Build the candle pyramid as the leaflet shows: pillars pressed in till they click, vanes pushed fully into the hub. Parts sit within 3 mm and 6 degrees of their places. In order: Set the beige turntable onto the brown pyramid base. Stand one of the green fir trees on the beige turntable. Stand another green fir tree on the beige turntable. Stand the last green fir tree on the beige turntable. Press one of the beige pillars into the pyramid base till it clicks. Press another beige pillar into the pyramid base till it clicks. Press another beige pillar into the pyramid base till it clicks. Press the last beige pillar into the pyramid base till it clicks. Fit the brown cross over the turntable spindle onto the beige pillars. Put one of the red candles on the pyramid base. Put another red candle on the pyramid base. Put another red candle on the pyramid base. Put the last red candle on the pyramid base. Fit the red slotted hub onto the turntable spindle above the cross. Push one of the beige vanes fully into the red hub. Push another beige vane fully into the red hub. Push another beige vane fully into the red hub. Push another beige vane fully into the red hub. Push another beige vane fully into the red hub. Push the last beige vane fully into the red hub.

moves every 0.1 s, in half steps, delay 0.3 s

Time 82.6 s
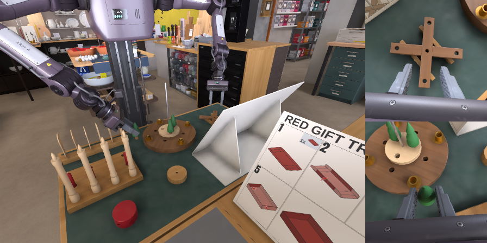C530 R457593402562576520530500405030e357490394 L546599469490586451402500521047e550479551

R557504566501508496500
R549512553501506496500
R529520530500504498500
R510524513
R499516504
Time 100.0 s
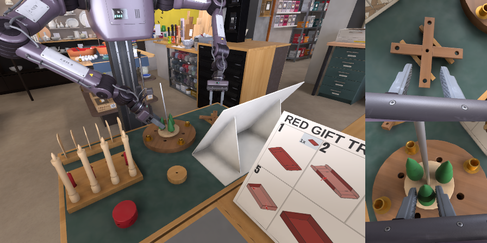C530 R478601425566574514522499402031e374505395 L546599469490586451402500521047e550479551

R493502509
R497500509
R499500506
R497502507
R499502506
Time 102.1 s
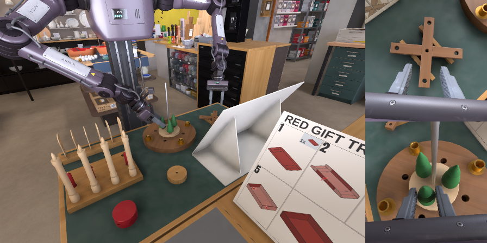C530 R479601427565574516523500403030e376505395 L546599470490586450402500521047e550479551

R504500489498500498500
R503498491
R501498496498500498500
R500498498498498498500
R498500500
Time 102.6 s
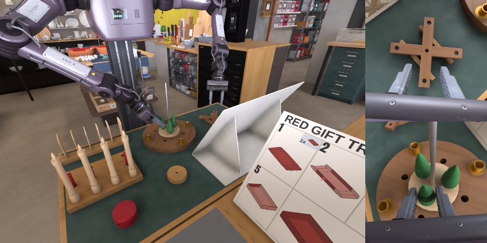C530 R479601426565574516524501403030e376505394 L546599470490586450402500521047e550479551

R498500500500498498500
hold
hold
R498500502
hold
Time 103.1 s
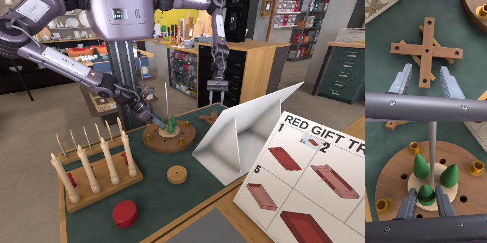C530 R479601426565574517525500403030e376505394 L546599469490586451402500521047e550479551

hold
R498498500500500500510
hold
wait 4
R492494499
R479482497
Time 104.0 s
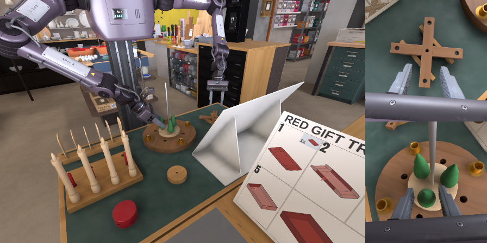C530 R479601426565574517525500403040e376505394 L546599469490586451402500521047e550479551

R469468483500502502496
R459458460499508508500
R460452437500514516500
R466452422501520522500
R475452415500522526500
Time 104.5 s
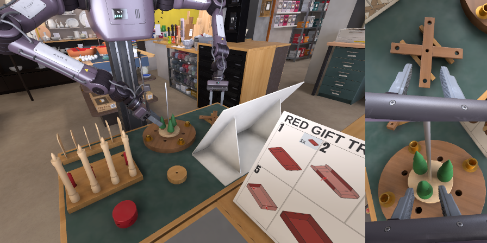C530 R473595422563576515522500403040e369499393 L546599469490586450402500521047e550479551

R481450416500522528500
R483446418500520528500
R483444418500520528500
R481442420501518530500
R477442419501516532500
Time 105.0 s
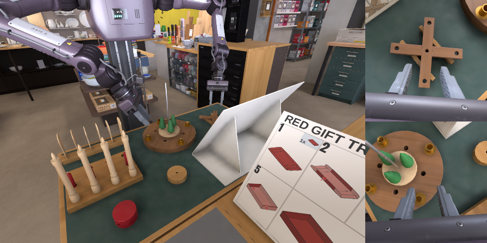C530 R466581399546589505502504400036e366486390 L546599469490586451402500521047e550479551

R477442417499516533500e556454485
R477448415499514533500e561456489
R477456415501512532500e569464491
R481468418501512530500e582462495 Le500506500
R488484433500508524500e579464500
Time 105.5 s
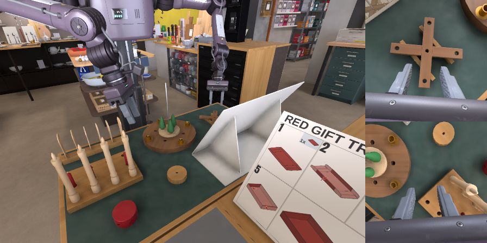C530 R460566376518598500486503401036e377475386 L546599469490586451402500521047e550479550

R494504460498504514500
R496518484499502506500
hold
hold
hold
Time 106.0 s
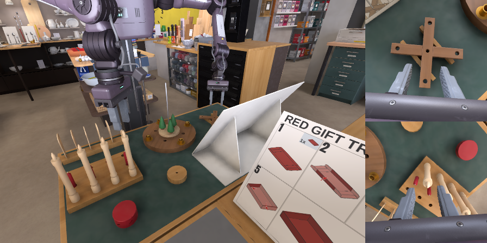C530 R457564361500600500479500402036e391468386 L546599469490586451402500521047e550478550

hold
R500518500
R500538500
R496546503
R496544501
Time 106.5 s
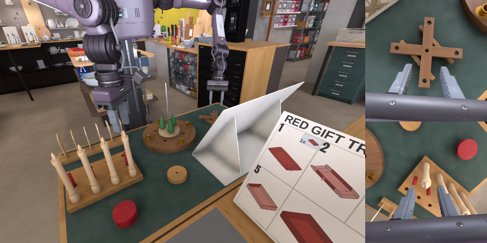C530 R457566361500600500479500402036e393470386 L546599469490586450402500521047e550478550

R496540501
R498532500
R498516500
hold
hold
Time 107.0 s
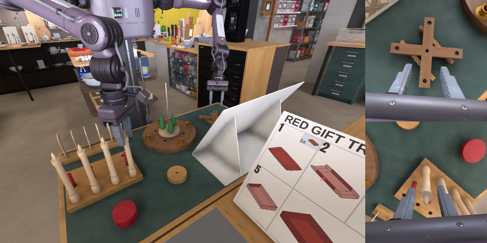C530 R458578361500600500479500402036e395476386 L546599469490586451402500521047e550478550

R496498503498500500464
hold
hold
hold
hold
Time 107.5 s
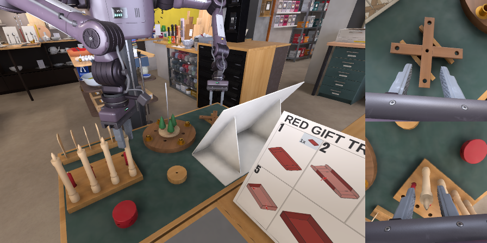C530 R457578361500600499479499402036e395476386 L546599469490586451402500521047e550478550

hold
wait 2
R496480501
R499462504
R514458522
R531462546
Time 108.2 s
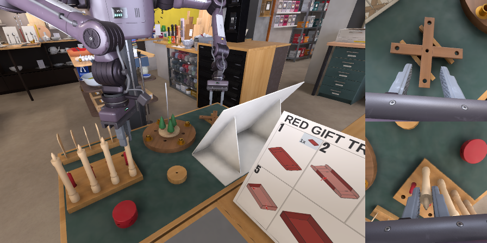C530 R457577361500600499479499402018e395475386 L546599469490586451402500521047e550478550

R547470566
R559478578500500502500e556484509
R563484581e569480512
R563488579e565488516
R563490579e570484523
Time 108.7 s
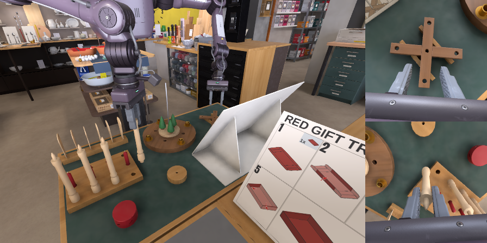C530 R466568372500600499479499402018e397472386 L546599469490586451402500521047e550478550

R563490579e573486529
R565490579e574496533 Le503504493
R561492582e573490539
R556494584e569494542 Le499508504
R550498587
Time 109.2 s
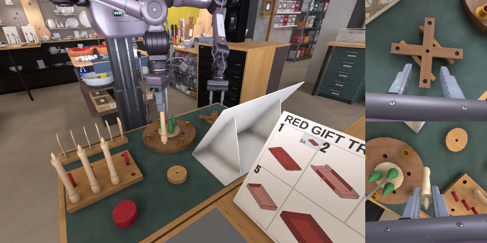C530 R485565394499600499479499402018e416467391 L546599469490586451402500521047e550477549

R536514586
R526520573500500498500
R513528547
R503528518
R497518505
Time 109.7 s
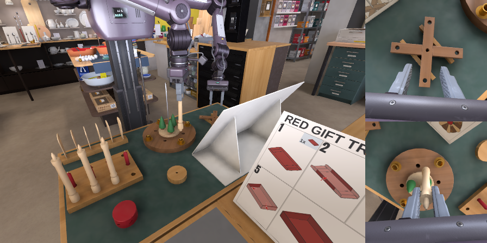C530 R500566417499600499479499402018e433467401 L546599470490586450402500521047e550478551

hold
hold
hold
hold
R498500500
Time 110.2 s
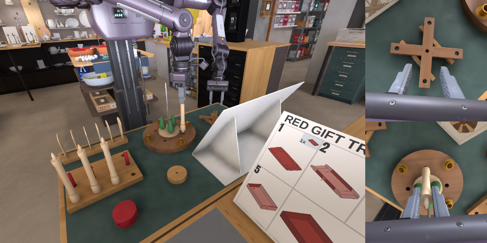C530 R501571421499600499479499402018e436471404 L546599469490586451402500521047e550478550

R500504500
R498506500
R496508501
R496510501502500498500
R496510501
R496508501
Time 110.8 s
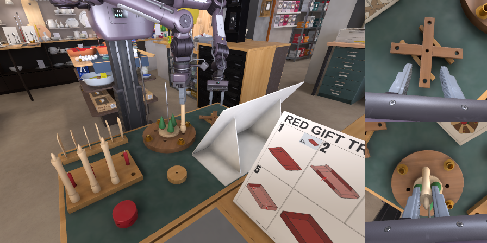C530 R502573421499600499479499402018e437472405 L546599469490586451402500521047e550478550

R498510500
R498510500
R496510501
R496510501
R496510501
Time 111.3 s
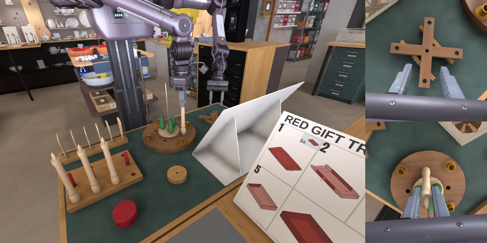C530 R502575421500600500479500402018e437474405 L546599469490586451402500521047e550478550

R496514501
R496518501
R496520501
hold
R496516501
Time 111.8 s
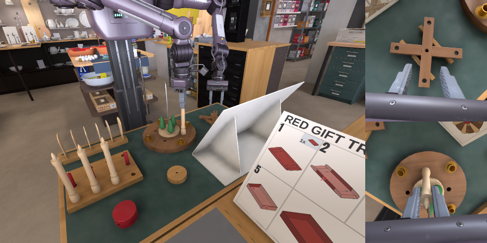C530 R502577421500600500479500402018e437475405 L546599470490586450402500521047e550479550

R496512501
R496506501
R496502501
R496496501
R496494501
hold
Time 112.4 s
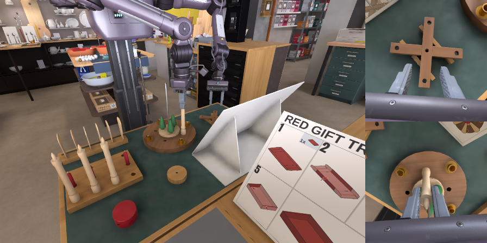C530 R502577421500600500479500402018e437475405 L546599469490586451402500521047e550479550

hold
R496498501
hold
hold
hold
R496498501500500500518
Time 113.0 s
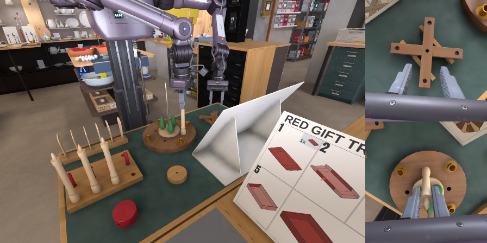C530 R501577421500600500479500402018e437475405 L546599469490586450402500521047e550478551

hold
hold
hold
hold
hold
R498496502
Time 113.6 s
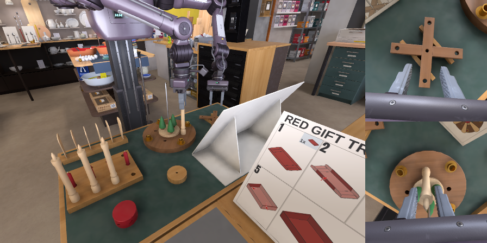C530 R501577421500600500479500402036e437475405 L546599469490586451402500521047e550478550

R498480502
R498460500
R491446493
R481438485
R461456459498500498500
R442482436497502496500
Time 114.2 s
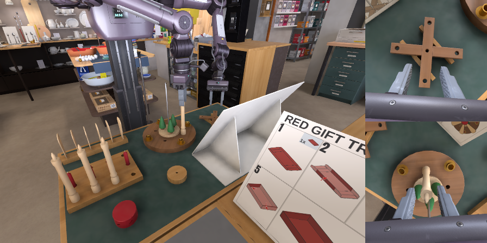C530 R501570421500600500479500402036e435471403 L546599469490586450402500521047e550478550

R432496426499502496500
R432496426499502496500
R434496425497504494500
R436496425497506492500
R436496425497506492500
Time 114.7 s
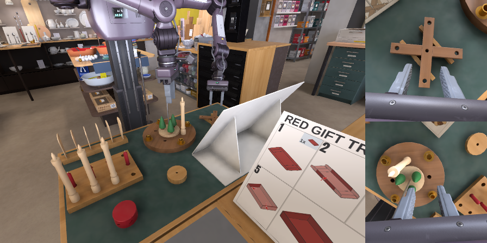C530 R487564404503600498478499403036e417465392 L546599469490586451402500521047e550479550

R436496427498506490500
R434496425498508488500e411496486
R432496426496510484500e406494492
R430496430493512483500
R429496432495512483500
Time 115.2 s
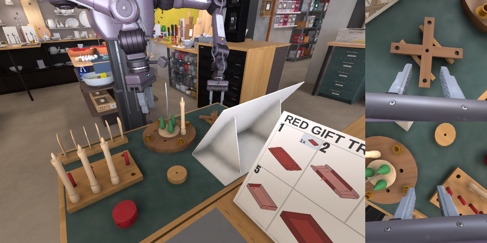C530 R469563383512599495471499404036e392464386 L546599469490586450402500521047e550478550

R429496432495512483500
R429498434493514483500
R432498438493512483500
R438498443496510484500
R463508459496508490500
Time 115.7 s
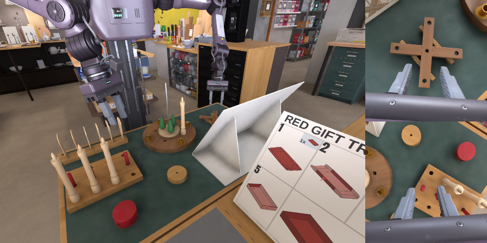C530 R452562366525596488461499408036e369465388 L546599469490586450402500521047e550479551

R491520479
R503516493
R502504500
R498498502500500498500
R497498505
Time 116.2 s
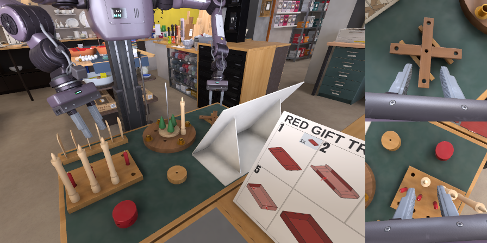C530 R441565354533593483455500411036e356468392 L546599469490586451402500521047e550479550

hold
hold
hold
hold
R500500502
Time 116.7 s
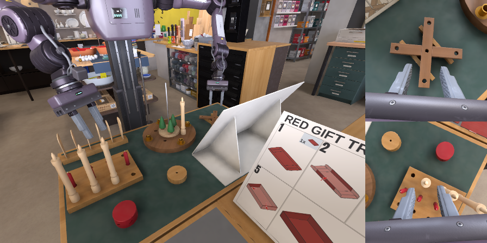C530 R441565354534593483455500411036e355468392 L546599469490586451402500521047e550479551

hold
hold
R504516497e517500493
R509534495e528506487
R513540494
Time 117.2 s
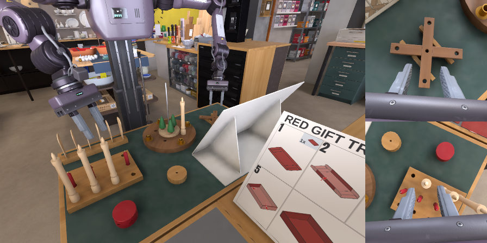C530 R442565354534593483455500411036e355468392 L546599469490586451402500521047e550479551

R513540494
R511536494
R508526497
R502514500
hold
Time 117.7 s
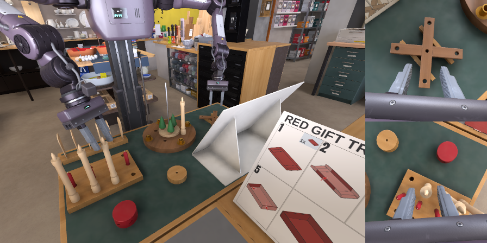C530 R446576352534593483455500411036e363472389 L546599469490586451402500521047e550479550

hold
R498498500498500500464
hold
R500498502500500500500
hold
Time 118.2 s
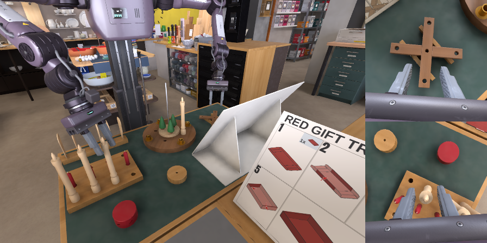C530 R446578352534593483455500411036e364473389 L546599469490586451402500521047e550479551

hold
hold
hold
hold
hold
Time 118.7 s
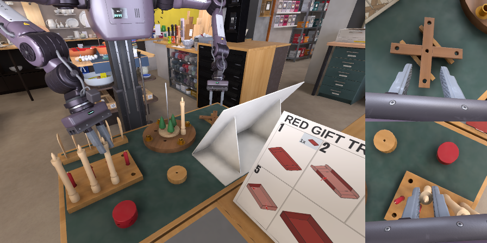C530 R446578352533593483455500411018e364473389 L546599469490586451402500521047e550479551

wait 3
R496498501
hold
R496498503
hold
hold
R498480500
R501460504
R516450522500496502500
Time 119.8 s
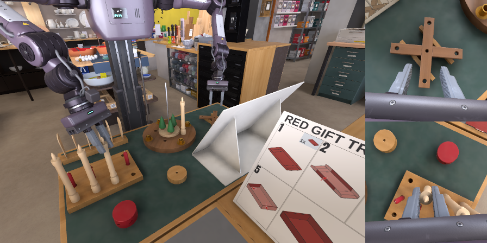C530 R446578352534593483455500411018e364473389 L546599469490586451402500521047e550479551

R531448542501490504500
R544448560503486504500
R553448571503482504500e539476490
R555452579501480506500e547470491
R549456583501482506500 Le502502498
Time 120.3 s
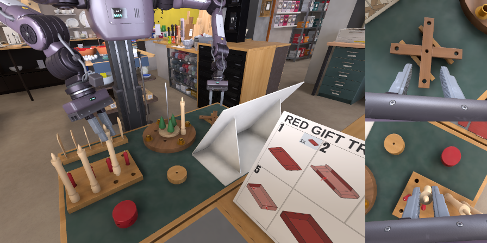C530 R450568357533593484458499409018e363469389 L546599469490586451402500521047e550479551

R540462591503482506500
R537466597503482504500
R526478603503484504500
R518482602500488502500
R508488604
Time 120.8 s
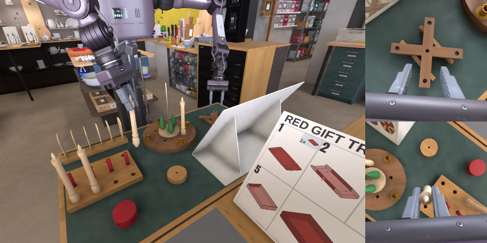C530 R465554381530595492476499403018e376460387 L546599469490586450402500521047e550478550

R500494607
R498498608500506500500
R502502603500512498500
R517512599499520496500
R533524592499528494500
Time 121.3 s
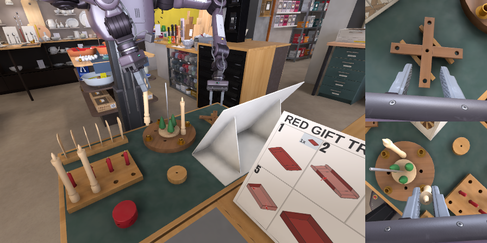C530 R470551410529595494482499402018e387459386 L546599469490586451402500521047e550478550

R549538579499530492500e626530531
R558548562499530492500e620538540
R559552543497528494500e600544547
R553552530497524494500e580542544
R531544517499514496500
